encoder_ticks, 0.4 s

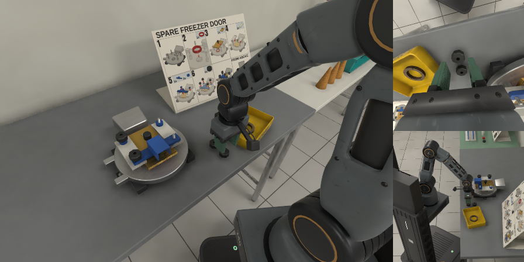R joints 68 6 134 0 39 -11, 177 -291 62, 1 0 -100, 85 53 0, 40. Torso joints 456. Base. Camera 311 108 529, -8 -70 -71, -100 9 2
2825,2121,3573,2053,2495,1927,40,456,0,0,2048

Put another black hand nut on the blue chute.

2823,2140,3578,2046,2472,1921,40,456,0,0,2048
